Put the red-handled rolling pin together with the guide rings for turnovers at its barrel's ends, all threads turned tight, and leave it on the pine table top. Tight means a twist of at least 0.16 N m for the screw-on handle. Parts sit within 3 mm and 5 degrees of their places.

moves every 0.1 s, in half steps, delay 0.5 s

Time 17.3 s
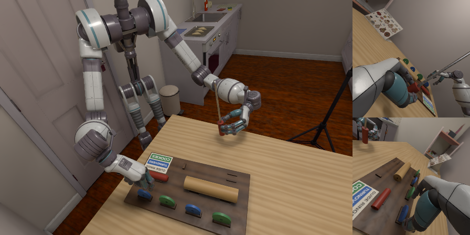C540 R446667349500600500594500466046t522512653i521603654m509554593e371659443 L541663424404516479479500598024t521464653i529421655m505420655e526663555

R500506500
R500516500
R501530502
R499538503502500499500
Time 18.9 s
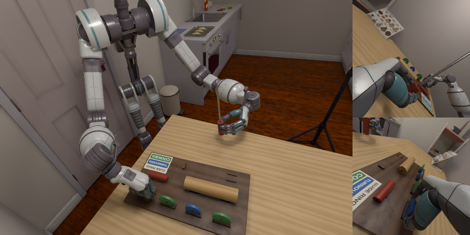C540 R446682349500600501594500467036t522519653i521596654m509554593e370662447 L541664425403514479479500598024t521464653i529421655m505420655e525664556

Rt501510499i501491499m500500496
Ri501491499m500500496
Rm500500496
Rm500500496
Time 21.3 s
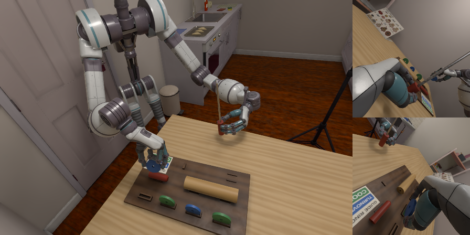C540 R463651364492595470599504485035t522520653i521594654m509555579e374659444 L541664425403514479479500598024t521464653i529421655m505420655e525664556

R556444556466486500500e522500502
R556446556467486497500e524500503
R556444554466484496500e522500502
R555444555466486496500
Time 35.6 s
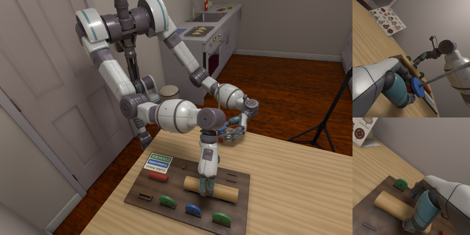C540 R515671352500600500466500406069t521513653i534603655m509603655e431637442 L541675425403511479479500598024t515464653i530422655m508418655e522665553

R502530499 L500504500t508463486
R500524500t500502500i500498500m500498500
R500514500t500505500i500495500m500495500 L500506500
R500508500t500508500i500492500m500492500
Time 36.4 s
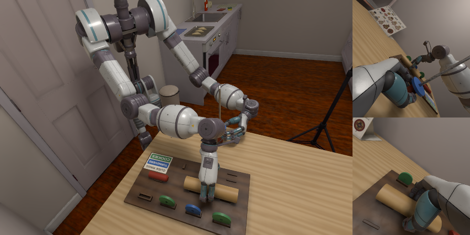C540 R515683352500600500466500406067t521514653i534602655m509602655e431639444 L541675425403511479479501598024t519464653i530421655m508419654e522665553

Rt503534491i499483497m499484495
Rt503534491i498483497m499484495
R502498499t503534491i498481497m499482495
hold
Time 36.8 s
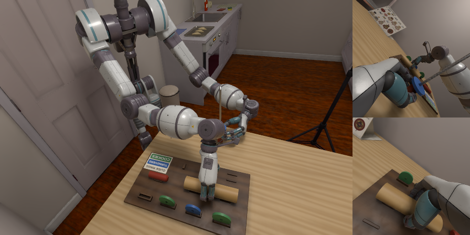C540 R515683352500600500466500406053t521521653i534594655m509594655e431639445 L541676425403511479479501598024t520464653i530421655m507419654e522665553

Lt507464486i499523492
hold
Rt503533491i499483496m500484495
Rt502532492i499484497m500485496
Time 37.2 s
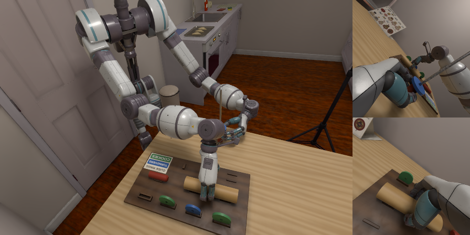C540 R515683352500600500466500406047t522525653i533592654m509592654e431639445 L541676425403511479479501598024t521463653i530420655m507419654e522665553

Rt502530492i499485497
R500496500m499486496
R500488500t502529493i499486497
R500472500t502528493
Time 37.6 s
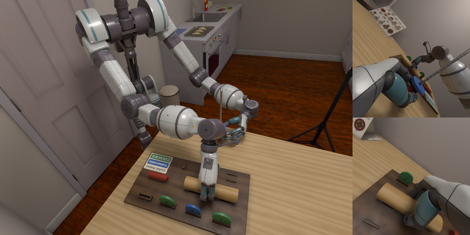C540 R516683352500600500466500406046t522525653i533591655m509592654e431639445 L541676425403511479479501598024t522464653i530420655m507419654e522665553

R501452502497498499500m499487496
R504432507498492501500
R503424514497486504500
R506418524492474507500m500487496e475508488
R507424537488462511500e463518490
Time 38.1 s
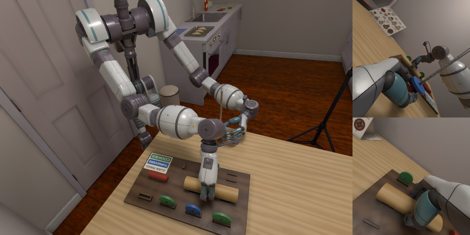C540 R515683352500600500466500406047t521524653i534591655m509592654e431639445 L541676425403511479479501598024t522464653i530420655m507419654e522665553

R509428545487454514500e459520491
R511426549485452515500e459516488
R511428551484450516500e458510486
R512428552480450518500e459506483
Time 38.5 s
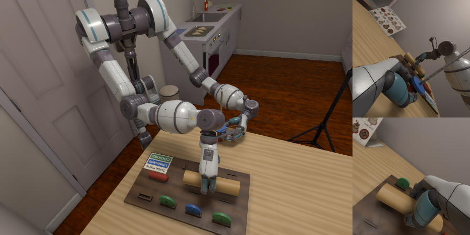C540 R516670353499600498471498404047t521524653i534591655m509592654e430639443 L541676425403511479479501598024t522464653i530420655m507420654e522665553

R512426552479452516500e462498480
R510430552478454519500e463496477
R510430552476454520500e465490473
R510430552475456521500t503527493i498487497e466486471
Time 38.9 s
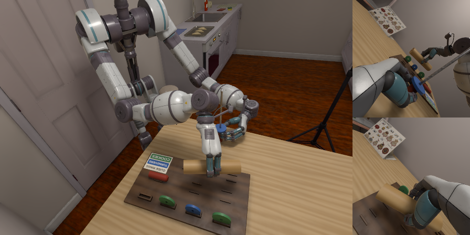C540 R517655361493599487502487401047t521524653i534591655m509592654e422643441 L541676425403511479479501598024t522464653i530420655m507420654e522665553

R510430552472458520500e468482470
R510430552472458520500e469478467
R508432553470458521500t502529493i499485497m499486496
R507430551468460522500t502531492i499484497m499485496
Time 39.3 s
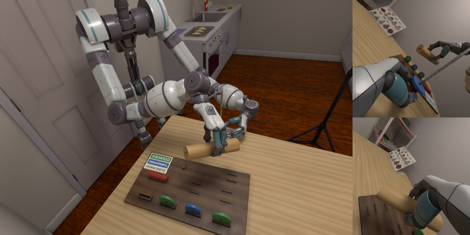C540 R519639371489594467538474411047t521524653i534591655m509592654e413643437 L541676425403511479479501598024t522464653i530420655m507420654e522665553

R507430551468462520500
R509430550465464519500 Lt507463485
R508432548463466520500i498485497m499486496
R506432549462466518500t502530493e475454461
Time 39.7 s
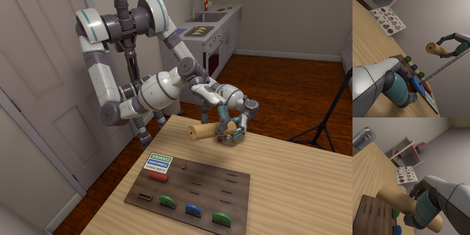C540 R521624381489583445567466435047t522524653i533592654m509592654e407639431 L541676425403511479479501598024t522464653i530420655m507420654e522665553

R506432549460466519500e473450462
R506434549459468517500e476450465
R506434549457470517500t501529493m500487496e478450468
R505436547456472515500e478452468
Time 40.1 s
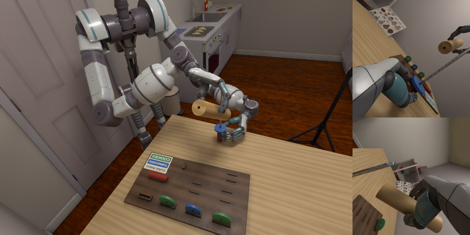C540 R523609391496565424587465465047t522524653i534591654m509591654e401633424 L541676425403511479479501598024t522464653i530420655m507420654e522665553

R506442549455474513500e480454472
R508458553457476512500e484462479
R512476560465482510500e496476488 L500502500
R514492563473486508500e508490498
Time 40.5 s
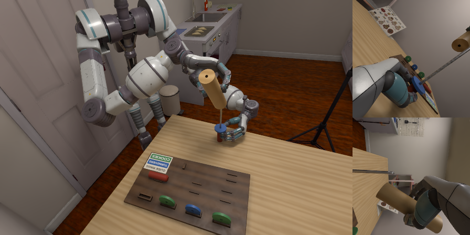C540 R525594401509541409596472497047t523524653i533592654m509591654e396624417 L541676425403511479479501598023t523464653i530420655m507420654e522665553

R514504559484492504500e518502504
R510508544492496502500
R506506524t500528493i499486497
R502500508
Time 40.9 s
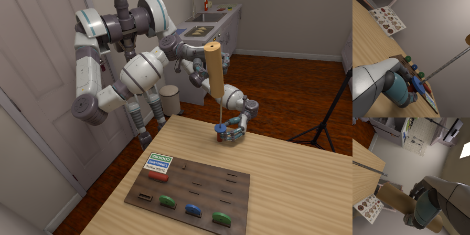C540 R527582412524511404596485523047t522524653i533592654m509591654e392615411 L541676425403511479479501598023t523464653i530420655m507420654e522665553

R501498502
hold
Rt501529493
hold
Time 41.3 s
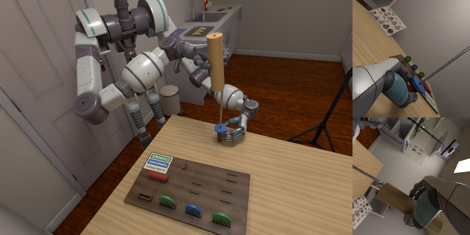C540 R529581424531499405595492531047t522524653i533592654m509591654e395614411 L541676425403511479479501598023t523464653i530420655m507420654e522665553

hold
hold
R504498498
R510498497501500502500
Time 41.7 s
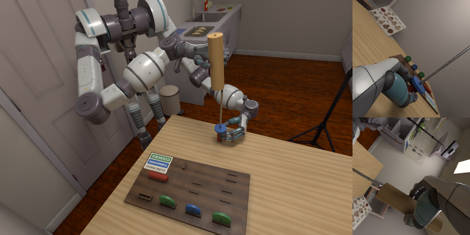C540 R530581425531499405595492531047t522524653i534591654m509592654e396614412 L541676425403511479479501598023t523464653i530420655m507420654e522665553

R516498496503500505500
R522500495504500507500
R522500495501500506500
R520500496501500506500
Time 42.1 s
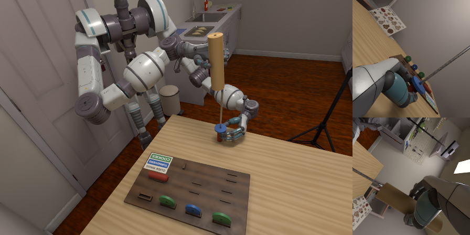C540 R530581425531499405595492531047t522524653i534591654m509592654e396614412 L541676425403511479479501598023t523464653i530420655m507420654e522665553

R514498497 Lt505464485i499524491
R506498499501498502500
hold
hold
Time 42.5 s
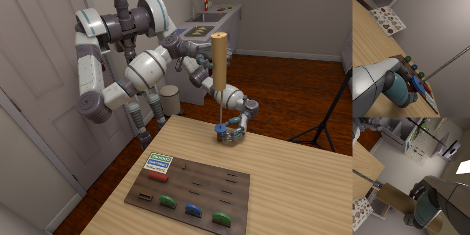C540 R533581424531501405595495531047t522524653i534591654m509592654e399613412 L541676425403511479479501598023t523464653i530420655m507420654e522665553

hold
hold
R504502500
R504506500
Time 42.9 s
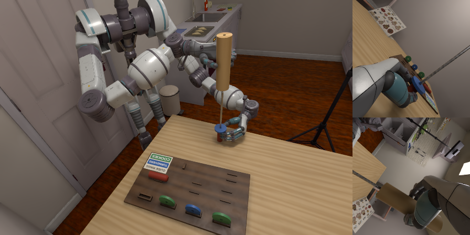C540 R536582423531503405595497531047t522524653i534591654m509592654e402611412 L541676425403511479479501598023t523463653i530420655m507420654e522665553

R503510501
R500512500
R500508500
R500504500
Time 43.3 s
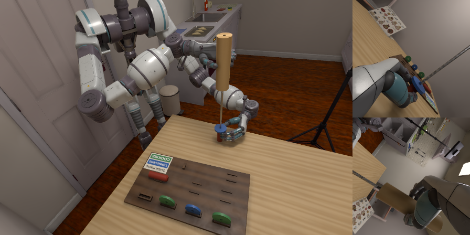C540 R536582423532503405595498531047t522524653i534591654m509592654e401611412 L541676425403511479479501598023t523463653i529420655m507420654e522665553

hold
hold
hold
R505500502499500503500
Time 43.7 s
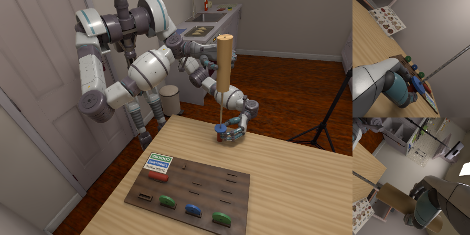C540 R537584423532503405595498532047t522524653i534591654m509592654e401613412 L541676425403511479479501598023t523463653i529420655m507420654e522665553

R513502502499500507500
R518504504500500509500
R518506504500500509500
R512510505 Lt504464486m500512496
R505514502499500503500
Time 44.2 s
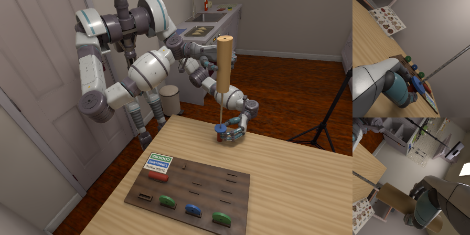C540 R537584423532503405595498531047t522524653i534591654m509592654e401613412 L541676425403511479479501598023t523463653i529420655m507420654e522665553

R500514500
R500508500
R500504500
hold
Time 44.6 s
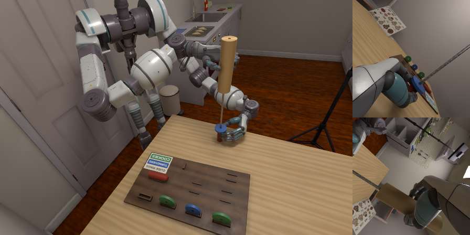C540 R540585424531504405595503531047t522524653i534591654m509592654e405611412 L541676425403511479479501598023t523463653i529420655m507420654e522665553

hold
hold
R495508498501500497500e490502499
R489518497502500495500
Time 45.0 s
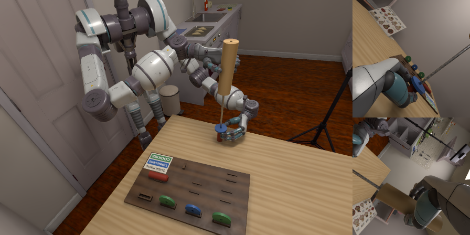C540 R540588424531504405595504531047t522524653i534591654m509592654e405612413 L541676425403511479479501598023t522463653i529420655m507420655e522665553

R485532497502500492500
R482544496502500492500
R487562498502500495500
R496572500500500496500e476542515
R502580504e480542518
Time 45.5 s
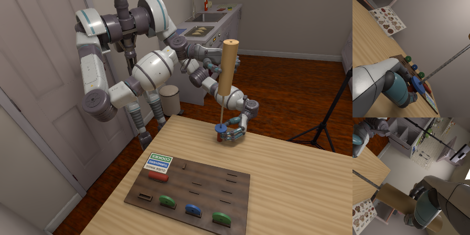C540 R540589424531505405595504531047t522524653i534591654m509592654e404612413 L541676425403511479479501598023t522463653i529420655m507420655e522665553

R502582504e481540519
R502584504e482540521
R501584502e482540521
R501584502e485540522
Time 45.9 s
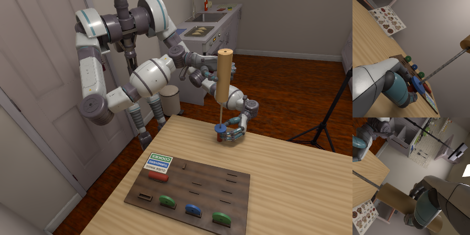C540 R537598423531505405595498531047t522524653i534591654m509592654e398620415 L540676425403511479479501598023t522463653i529420655m507420655e522665553

R500582504e485538522
R501578502e486534521
R501570502e488528520
R501552502
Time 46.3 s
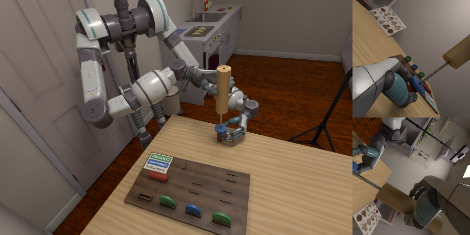C540 R537615424531504405595497531047t522524653i534591654m509592654e394629419 L541676425403511479479501598023t522463653i529420655m507420655e522665553

R501532502
R501518502501500502500
R500510500t501522496i499489498m499490497
R500504500t500507499i500496499m500496499
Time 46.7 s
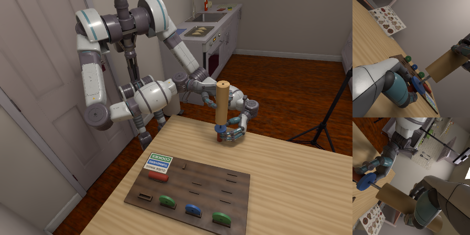C540 R537633425531504405595497531047t522524653i534591654m509592654e391637424 L541676425403511479479501598023t523463653i529420655m507420655e522665553

Rt500499500i500501500m500501500
hold
Ri500501500m500501500
Rt499500500i500501500m500501500
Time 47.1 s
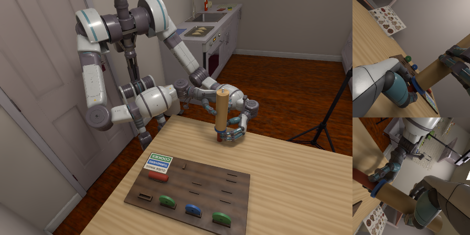C540 R537641425531504405595498531047t522524653i534591654m509592654e390640427 L541676425403511479479501598023t523463653i529420655m507420655e522665553

Rt499498500i500503500m500503500
Rt499493500i500507500m500507500
Rt499491500i499509500m500509500 Lt503464486
Rt500494500i499506500m500506500
hold
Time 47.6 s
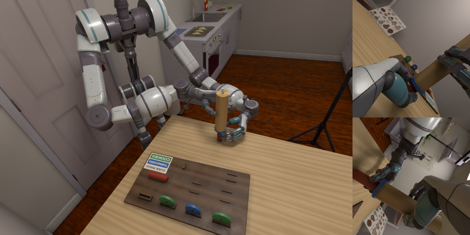C540 R537642425531504405595498531051t522522653i534594654m510594654e390640427 L541676425403511479479501598023t523463653i529420655m507420655e522665553

hold
hold
hold
R499500503
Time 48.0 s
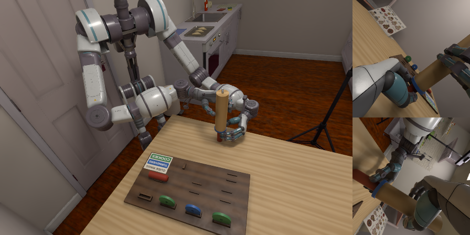C540 R537642425531504405595498531066t521515653i534602654m510602655e390640427 L541676425403511479479501598023t522463653i529420655m507420655e522665553

R498500508
R492500523
R488498541
R484498554e502514512
R481498558e505514513
R485498547
R490498533
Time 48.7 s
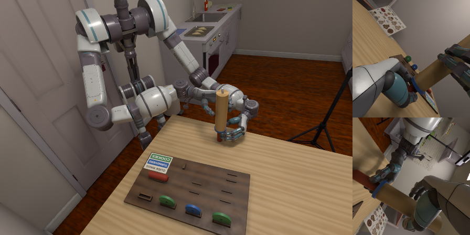C540 R537642426531504405595498531068t521514653i533602654m510603655e390641427 L541676425403511479479501598023t522463653i529420655m507420655e522665553

R496500514
hold
hold
hold
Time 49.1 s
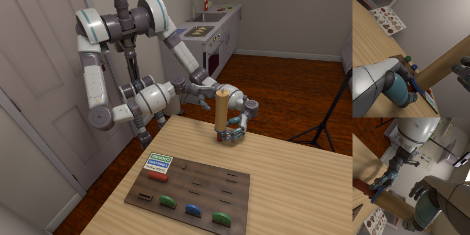C540 R533641437531505405595498531068t521514653i533603654m510603655e390643429 L541676425403511479479501598023t522463653i529420655m507420655e522665553

Rt500499500i500501500m499499500
Rt500493501i498508502m498487497
Rt500484501i494517501m498464476
Rt500479499i492518499m499457453
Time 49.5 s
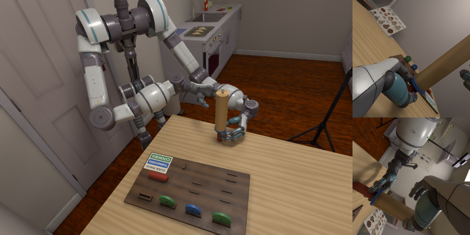C540 R532641440531504405595498531068t521514653i533603654m510603655e390645431 L541676425403511479479501598023t522463653i529420655m507420655e522665553

Rt500481497i492515497m501471448
Rt500488498i494510497m501489467
hold
Rm500499495
hold
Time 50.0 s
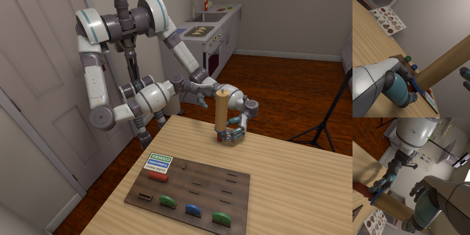C540 R532641440531504405595498531072t521505654i531613656m508584647e390645431 L541676425403511479479501598023t522463653i529420655m507420655e522665553

Ri500501500
hold
hold
hold
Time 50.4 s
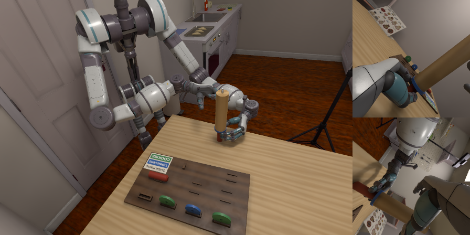C540 R532641440531504405595498531085t521486652i522628653m508555595e390645431 L541676425403511479479501598023t522463653i529420655m507420655e522665553

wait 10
R499500503t500504501i500496501
R497498515504500503500t500509502i500489502
R492496532508502507500t500511501i500487501
R482488560514506513500t500511500i500488500e532510517
R475484584518508517500t500510500i500490500e549518528
R470482591522510520500t500510500i500493500e559522538 Lt502464486i500525491
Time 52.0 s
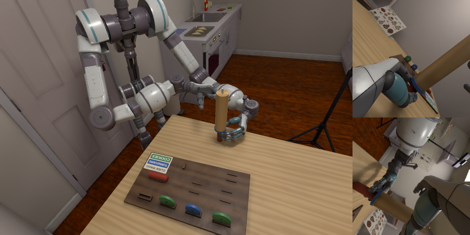C540 R532641440531504405595498531086t521486652i522630653m508554593e390645431 L541676425403511479479501598023t522463653i529420655m507420655e522665553

R468486576526514522500t500511500i500493500
R471490527529516521500t500505500i500494500
R475502475530516518500t500504500
R477510424531518515500i500495500
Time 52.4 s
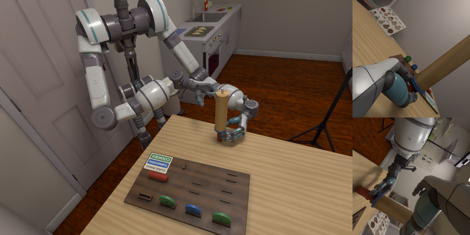C540 R530640447529511405596501530066t522498653i522615654m508554593e393646433 L541676425403511479479501598023t522463653i529420655m507420655e522665553

R479514393530518513500t500511500i500488500m500500497
R480516379532518512500t500501500i500501500m500500501
R480518374533518510500m500500501e464482472
R480516374532518505500e465480473
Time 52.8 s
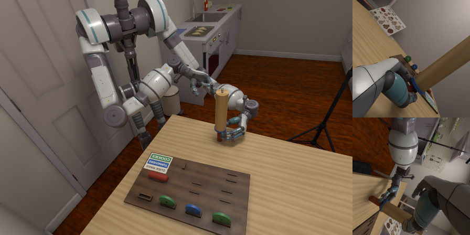C540 R523638461519531407597511523049t522510653i522605654m508554593e403651440 L541676425403511479479501598023t522463653i530420655m507420655e522665553

R480516374531518503500e469484476
R478518375530520502500e473486480
R478520375531520499500
R480518374530520497500
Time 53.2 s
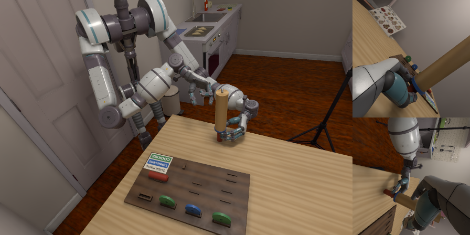C540 R518642442503552415598517514039t522516653i522597654m508554591e398650437 L541676425403511479479501598023t522463653i530420655m507420655e522665553

R477520374530518497500
R477518374530518493500
R477518374529520491500
R475520375529520491500
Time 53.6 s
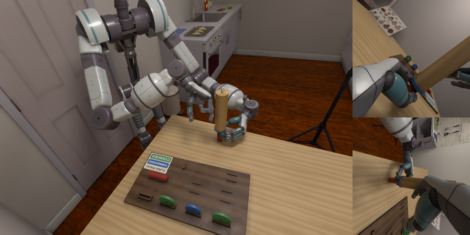C540 R513646416490571430598518505046t522512653i522604654m508554593e392646432 L541676425403511479479500598023t522463653i530420655m507420655e522665553

R475520375528518489500
R474520373526518486500
R474522373526520486500
R474526376525520484500
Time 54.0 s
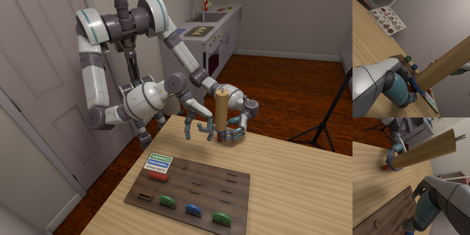C540 R508651391484585450599516495046t522512653i522604654m508554593e389643428 L541676425403511479479501598023t522463653i530420655m507420655e522665553

R476530379524518482500
R477542390523518483500
R481544406518516483500
R487540434512512489500
